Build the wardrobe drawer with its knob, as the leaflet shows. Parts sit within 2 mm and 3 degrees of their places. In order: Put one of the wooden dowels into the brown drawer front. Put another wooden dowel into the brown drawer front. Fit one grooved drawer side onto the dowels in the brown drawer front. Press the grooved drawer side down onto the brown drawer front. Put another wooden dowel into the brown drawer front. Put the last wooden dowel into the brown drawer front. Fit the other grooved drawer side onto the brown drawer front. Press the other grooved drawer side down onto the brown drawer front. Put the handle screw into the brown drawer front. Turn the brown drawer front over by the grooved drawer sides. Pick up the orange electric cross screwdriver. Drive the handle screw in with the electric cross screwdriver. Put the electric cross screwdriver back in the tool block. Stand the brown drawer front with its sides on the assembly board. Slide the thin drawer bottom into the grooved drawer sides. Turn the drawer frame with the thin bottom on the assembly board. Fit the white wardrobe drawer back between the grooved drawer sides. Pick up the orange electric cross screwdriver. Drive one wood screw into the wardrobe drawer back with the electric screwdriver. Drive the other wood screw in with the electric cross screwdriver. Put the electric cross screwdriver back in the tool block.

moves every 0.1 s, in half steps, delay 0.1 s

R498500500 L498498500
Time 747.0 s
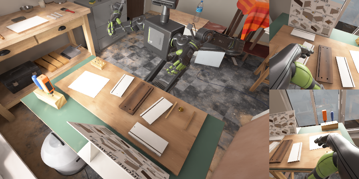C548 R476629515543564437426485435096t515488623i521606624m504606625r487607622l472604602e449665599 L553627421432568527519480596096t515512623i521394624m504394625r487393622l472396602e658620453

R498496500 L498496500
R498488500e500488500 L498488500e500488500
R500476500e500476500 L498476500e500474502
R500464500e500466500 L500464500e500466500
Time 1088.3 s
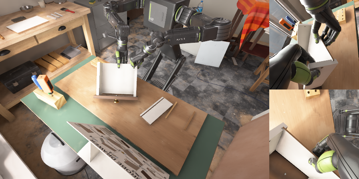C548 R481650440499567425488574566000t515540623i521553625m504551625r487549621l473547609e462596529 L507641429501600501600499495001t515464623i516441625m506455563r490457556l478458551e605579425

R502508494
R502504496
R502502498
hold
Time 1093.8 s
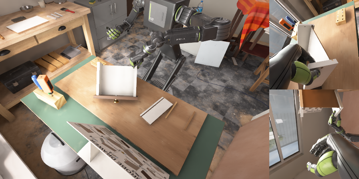C548 R457618504452428451543530414022t515528624i521565625m504566625r487565622l472568610e492661619 L507641429501600501600499495001t515464624i516441625m506455563r490457556l478458551e605579425

R494490518480506492500
hold
hold
hold
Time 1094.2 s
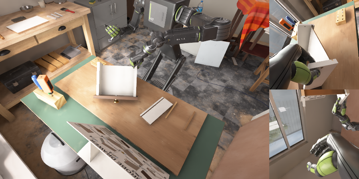C548 R455617508445425464540514410022t515528624i521565625m504566625r487565622l472568610e502666615 L507641429501600501600499495001t515464624i516441625m506455563r490457556l478458551e605579425

R496494512488502492500
R490488522478504484500
R486490522480504478500
R486494520486502474500
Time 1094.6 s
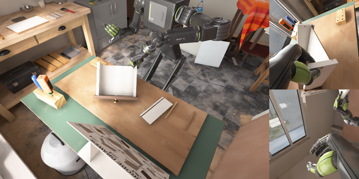C548 R453616510440425471539504408022t515528624i521565625m504566625r487565622l472568610e507668612 L507641429501600501600499495001t515464624i516441625m506455563r490457556l478458551e605579425

R484496516490500468500
R482498514492498466500
R482498514492498466500
R482498514492498466500
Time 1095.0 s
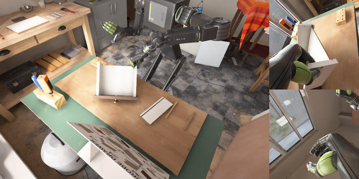C548 R448616514422441476538486409022t515528624i521565625m504566625r487565622l472568610e515671609 L507641429501600501600499495001t515464624i516441625m506455563r490457556l478458551e605579425

R474496510492498466500
R466496504492498466500
R458496497494500466500
R456496495494500466500
